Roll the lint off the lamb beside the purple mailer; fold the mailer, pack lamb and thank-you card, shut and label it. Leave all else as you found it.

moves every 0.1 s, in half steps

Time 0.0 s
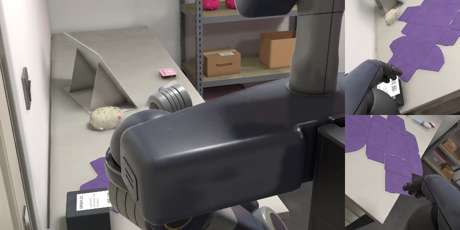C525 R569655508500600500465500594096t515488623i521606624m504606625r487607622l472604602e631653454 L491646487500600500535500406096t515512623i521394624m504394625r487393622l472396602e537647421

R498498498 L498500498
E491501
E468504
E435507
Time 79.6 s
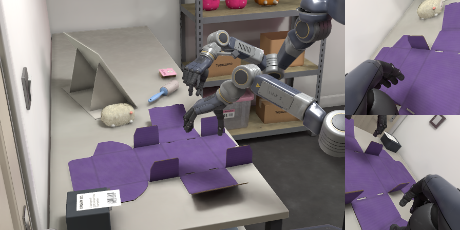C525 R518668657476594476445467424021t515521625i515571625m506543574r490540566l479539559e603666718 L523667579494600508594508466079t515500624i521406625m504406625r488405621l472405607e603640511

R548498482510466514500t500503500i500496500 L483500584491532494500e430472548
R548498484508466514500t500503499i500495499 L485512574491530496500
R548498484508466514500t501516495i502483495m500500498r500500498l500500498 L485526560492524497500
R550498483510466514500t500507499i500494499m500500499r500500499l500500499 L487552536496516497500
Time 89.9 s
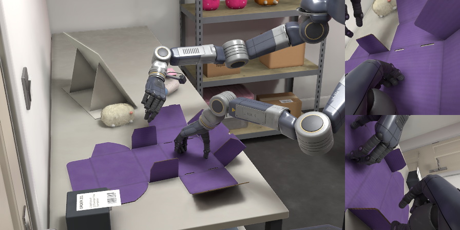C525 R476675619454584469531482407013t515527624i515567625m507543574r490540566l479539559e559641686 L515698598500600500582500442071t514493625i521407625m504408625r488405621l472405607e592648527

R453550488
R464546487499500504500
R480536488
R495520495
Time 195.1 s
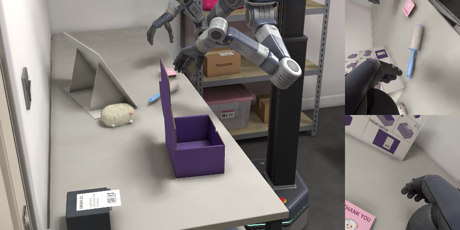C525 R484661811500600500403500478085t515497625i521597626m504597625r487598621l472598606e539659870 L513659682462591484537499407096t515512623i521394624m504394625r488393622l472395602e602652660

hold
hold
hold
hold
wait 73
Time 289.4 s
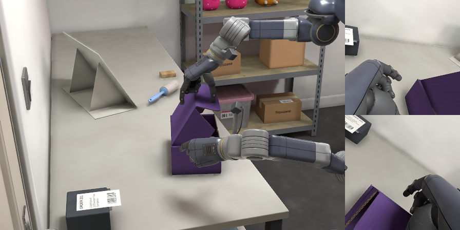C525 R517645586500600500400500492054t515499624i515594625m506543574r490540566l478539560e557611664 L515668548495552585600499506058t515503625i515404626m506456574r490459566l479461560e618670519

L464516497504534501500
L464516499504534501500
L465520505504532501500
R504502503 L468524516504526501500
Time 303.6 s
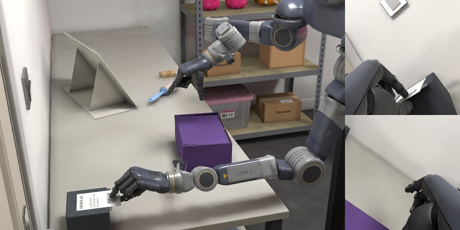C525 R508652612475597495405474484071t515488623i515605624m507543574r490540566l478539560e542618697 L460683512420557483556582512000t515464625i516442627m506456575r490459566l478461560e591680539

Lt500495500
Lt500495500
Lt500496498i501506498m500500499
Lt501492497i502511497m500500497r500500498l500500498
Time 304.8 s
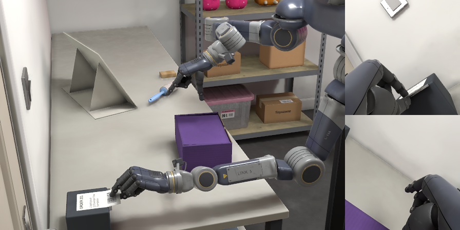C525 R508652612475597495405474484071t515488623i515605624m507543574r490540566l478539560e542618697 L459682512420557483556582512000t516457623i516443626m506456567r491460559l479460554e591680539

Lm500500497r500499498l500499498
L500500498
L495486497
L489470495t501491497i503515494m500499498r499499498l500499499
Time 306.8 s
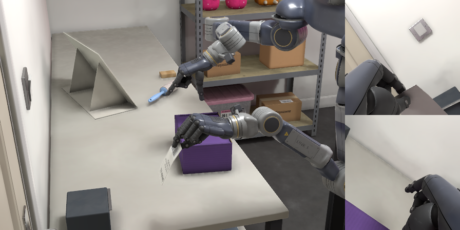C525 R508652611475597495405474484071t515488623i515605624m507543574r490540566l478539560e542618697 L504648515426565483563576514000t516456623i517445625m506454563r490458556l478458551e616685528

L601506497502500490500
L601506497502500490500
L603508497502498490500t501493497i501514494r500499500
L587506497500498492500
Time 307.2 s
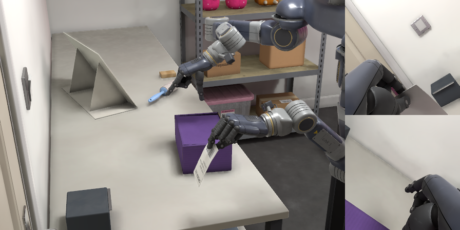C525 R508652611475597495405474484071t515488623i515605624m507543574r490540566l478539560e542618697 L524649515430569484567572516000t516456623i517446625m506454563r490458556l478458551e628688547

L546504498
L513504497500500498500
hold
hold
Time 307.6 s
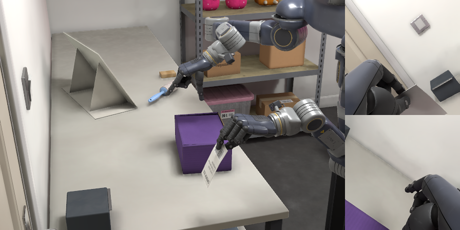C525 R508652611475597495405474484071t515488623i515605624m507543574r490540566l478539560e542618697 L530650515431571484569571516000t516456623i516446625m506455563r490457556l478458551e629687553

hold
hold
L504500499
hold
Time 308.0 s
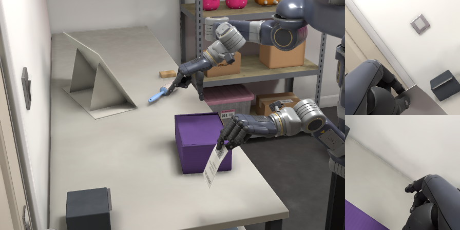C525 R508652612475597495405474484071t515488623i515605624m507543574r490540566l478539560e542618697 L530650515431571484569571516000t516456623i516446625m506455563r490457556l478458551e629687553

hold
hold
B494499497
B480497490
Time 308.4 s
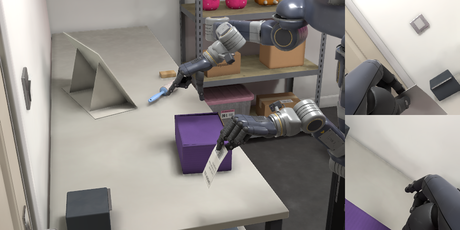C525 R509652613475597496404475485071t515488623i515605624m507543574r490540566l478539560e543618697 L530650516431571485569570515000t516456623i516446625m506455563r490457556l478458551e630687554

B465494482
B454492477
B448491474
B447492474
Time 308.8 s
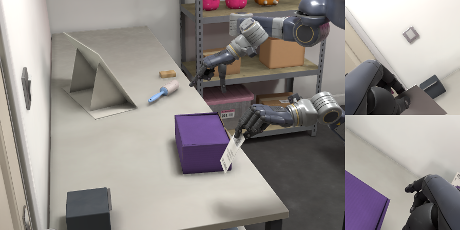C525 R528651628474597497404474491071t515488623i515605624m507543574r490540566l478539560e567618710 L543649530430570489570571511000t516456623i516446625m506455563r490457556l478458551e644687562

Lt502493498 B453493476
B464494481
B478496488
hold
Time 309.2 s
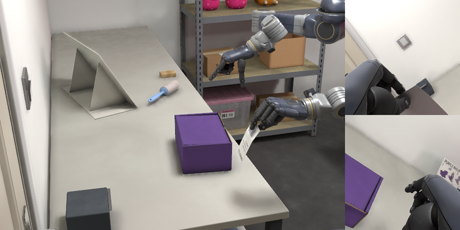C525 R546651640474596499404474496071t515488623i515605624m507543574r490540566l478539560e590618720 L555649541429570493570571507000t516456623i516446625m506455563r490457556l478458551e658687566

hold
hold
hold
hold
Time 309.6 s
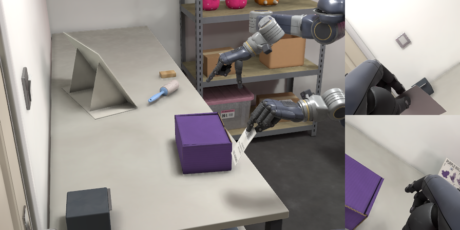C525 R543652639475597499403475496071t515488623i515605624m507543574r490540566l478539560e589618719 L553650541430571493571570507000t516456623i516446625m506455563r490457556l478458551e657687566

hold
hold
hold
hold
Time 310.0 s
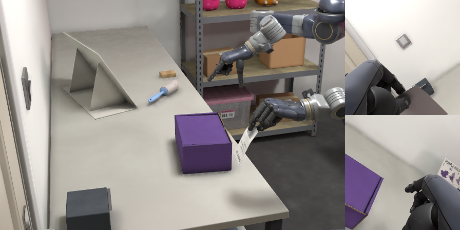C525 R545651640474597499403474496071t515488623i515605624m507543574r490540566l478539560e589618720 L554650541430571493570571507000t516456623i516446625m506455563r490457556l478458551e657687567

hold
R492500497504486500500t500509502i500495502 L490496541500500502500
R482502494506470499500t500516502i500488502 L478494584500500504500
R478502496506466499500 L474494602499500506500
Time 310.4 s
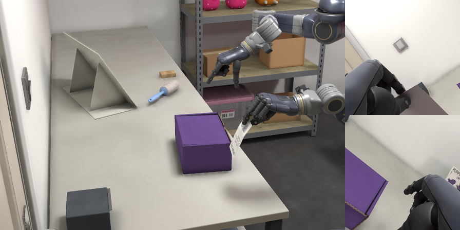C525 R542652639475597498405476482057t515497624i515597626m507543574r490540566l478539560e592618722 L550649553428569493569572507000t516456623i516446625m506455563r490457556l478458551e659687566

R478502496506466499500i500488500 L472494602499500506500
R478502494506464499500i500491500e521494516 L472494600499500506500
R477502492506464499500t500501498i500491500e515488512 L472494598499500506500
R476502494506466499500t500507499i500490500e509488507 L473492596499500506500
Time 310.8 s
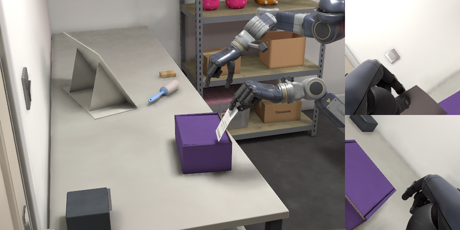C525 R536653638478597497413479456044t515505625i515585626m507543574r490540566l478539560e596617725 L544648575426566493566575506000t516456623i516446625m506455563r490457556l478458551e652687555

R478502494506466499500t500510500i500491500e506490505 L473492596499500506500
R478502496506466501500t500510500i500490500e502492500 L473492596501498506500
R478502496506466501500t500510500i500489500e498492500 L473494596501500508500e389470489
R478504494506464499500t500509500i500493500 L471502588501500510500
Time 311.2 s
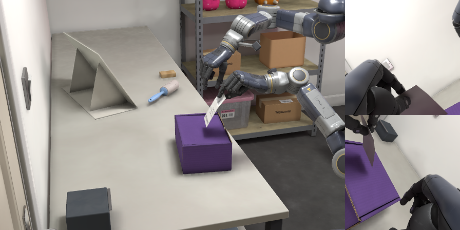C525 R531654637479598496427482434026t515517625i515572626m507543574r490540566l478539560e597614726 L537647597422562492562578506000t516456623i516446625m506455563r490457556l478458551e628682546

R479502492508464499500t500509500i500495500 L469514573499500512500
R479500492508466499500t501509498i502488497m500500499r500501499l501500499 L467534547498500518500
R479502492506466499500t500501500i500499500m499500500r500501500l501500500 L470554521498502520500
R479502492506464501500t500501500 L481562506498502516500
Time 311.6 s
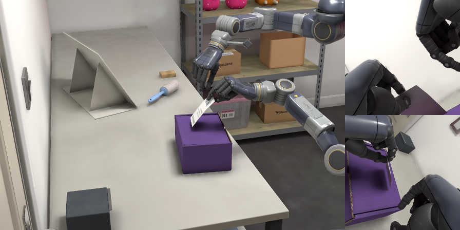C525 R526654635482598496444486418013t516525624i516564624m507543574r490540565l479539559e593616723 L530654606416553491553585505000t516456623i516446625m506455563r490457556l478458551e623681549

R481502492508464501500i499506501r500500501e474512477 L494558499501502512500e531510493
R478502494508466499500e470508473 L506552499502500504500e529508495
R478502494508466499500e469508469 L514544499500500498500
R479504492506464499500e467508465 L512526499
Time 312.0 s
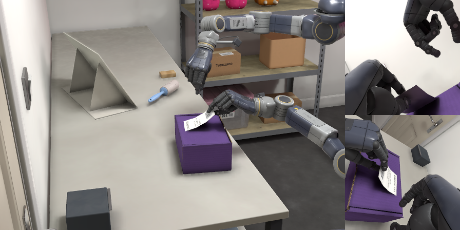C525 R520656634484599497471492405017t515524624i515569625m506543574r490540566l479539560e587618717 L530666606414550491549587505000t516456623i516446625m506455563r490457556l478458551e630684548

R479502492506464501500 L506508499
R479502492508466501500
R478504494508466499500
R476502494508466499500
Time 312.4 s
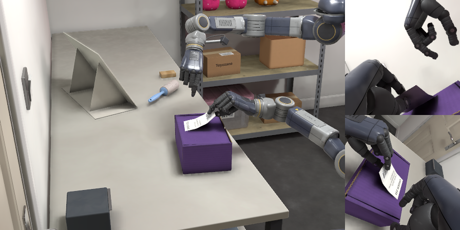C525 R515656633486599498498497400017t515524624i515569625m506543574r490540566l479539560e580619708 L530667606414550492550587505000t516456623i516446625m506455563r490457556l478458551e631684548

R481502492506468499500
R491500493504480500500
R498498498
hold
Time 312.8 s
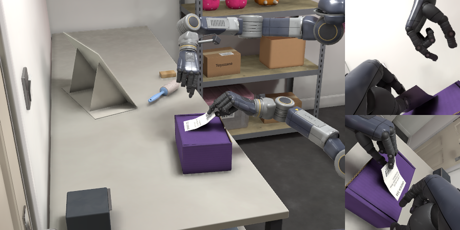C525 R513657632486599498510500401017t515524624i515569625m506543574r490540566l479539560e576618702 L530667606414550492550587505000t516456623i516446625m506455563r490457556l478458551e631684548

hold
R502510460e490498479 L498508498499496490500
R504520422e478504456 L494516499498494480500
R503526408e475504445 L496512500499496486500
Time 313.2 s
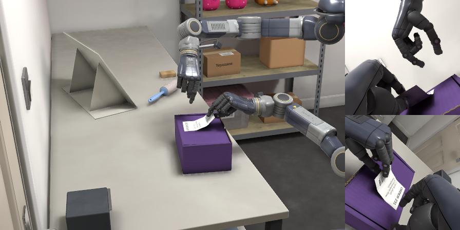C525 R513660621486599498510500400017t515524624i515569625m506543574r490540566l479539560e573619697 L529669606419557489557582505000t516456623i516446625m506455563r490457556l478458551e629683549

R503526412 L500504498
R505530424
R506536438
R504540460
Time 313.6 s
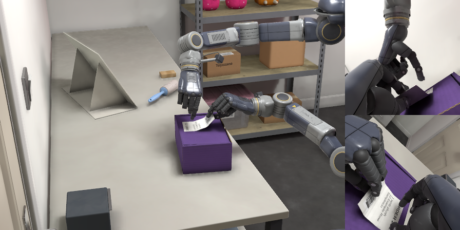C525 R513667606486599499510500400017t515524624i515569625m506543574r490540566l479539560e569621686 L529669606419558489557582506000t516456623i516446625m506455563r490457556l478458551e628683549

R502544480
R501538494
R502530500
R504514500
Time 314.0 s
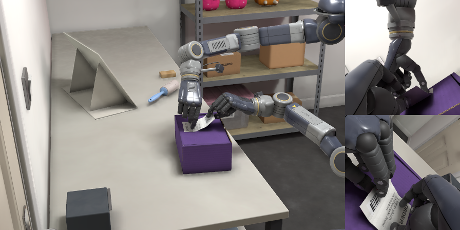C525 R513673604485599498509499400017t515524624i515569625m506543574r490540566l479539560e570626684 L530669606419557488557582506000t516457623i516446625m506455563r490457556l478458551e628683549

hold
R502512500
hold
R502512502
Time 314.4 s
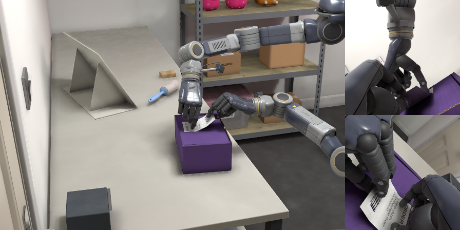C525 R513673604485599498509500400017t515524624i515569625m506543574r490540566l479539560e570626684 L530669606419557489557582506000t516457623i516446625m506455563r490457556l478458551e628683549

hold
Ri499501500
hold
hold
L500500502
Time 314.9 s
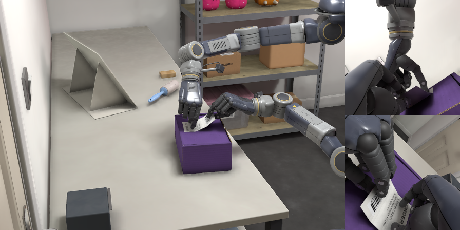C525 R513673604485599498509500400017t514524624i515569625m506543574r490540566l479539560e570626684 L530669606419557489557582506000t516457623i516446625m506455563r490457556l478458551e628683549

Ri500502501
Rt502500501
L500500500
Rt502501500
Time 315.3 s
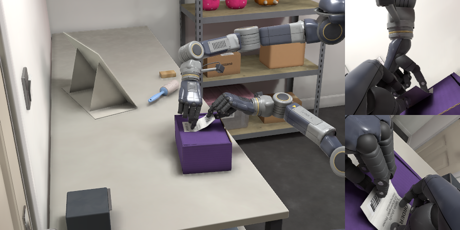C525 R513673604485599498510500400017t515524625i515569626m506543574r490540566l479539560e569626684 L529669606419557489557582506000t516457623i516446625m506455563r490457556l478458551e628683549

Lt501496499i501507498
Ri499502500 Lt499500500i500500501
Lt500502500i500498500
Lt500503500i500497499
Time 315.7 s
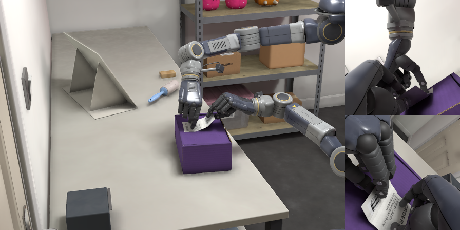C525 R513673604485599498510499400017t515524624i515569625m506543574r490540566l479539560e570626684 L529669606419557489557582506000t515458623i516445625m506455563r490457556l478458551e628683549

Lt501504500i500496499
Ri499502500 Lt501508500i499494500m500500502r500501502l500501501
Lt500510501m500502506r500501504l500502504
Lt500510501i499497501m500501504l500501503
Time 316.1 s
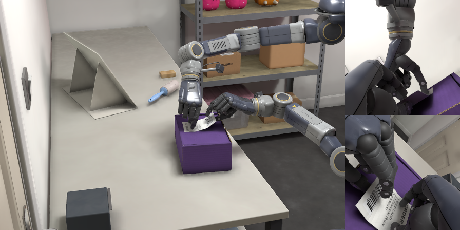C525 R513673604485599498510500400017t515525624i515569625m506543574r490540566l479539560e570626684 L529669606419557489557582506004t515467624i516439625m506456567r490458559l478460554e628683549

Lt500508501i499498501m500501507r500501506l501501505
Ri499502501 Lm500500505r500501505l501501504
Rt503500501 Lm500500505r500501505l501501504
Lr500500502
